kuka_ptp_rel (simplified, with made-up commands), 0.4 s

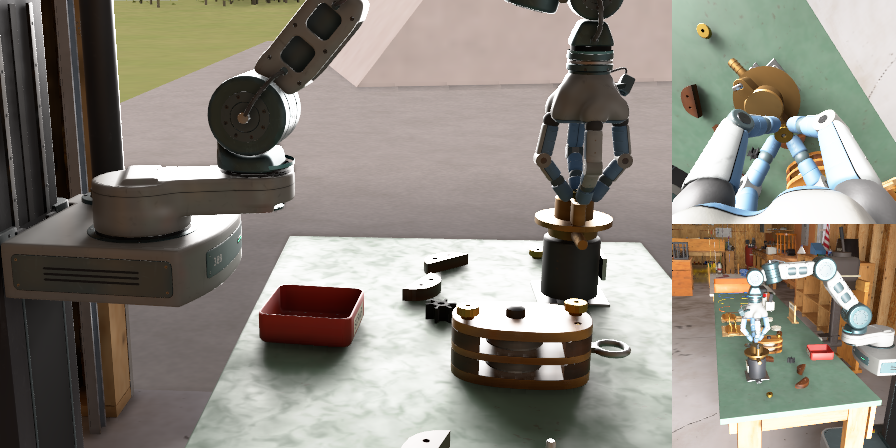R joints -18 18 32 73 -1 75 83, 674 50 168, 0 0 -100, 13 -99 0, 19, tips 0 -19 157, 19 0 157, 0 19 157, -19 0 157. Torso joints 575. Base. Camera 549 -1211 449, -16 95 -26, 99 17 0

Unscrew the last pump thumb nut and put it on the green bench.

PTP_REL {A1 3.79, A2 -5.39, A3 -0.69, A4 1.21, A5 0.77, A6 -0.55, A7 -29.68}
GRIP(3.0)
SET_thumb({thumb_x 0.0, thumb_y 5.8, thumb_z -5.2})
SET_index({index_x -7.9, index_y 0.0, index_z -9.3})
SET_middle({middle_x 0.0, middle_y -8.3, middle_z -8.6})
SET_ring({ring_x 8.6, ring_y 0.0, ring_z -8.7})
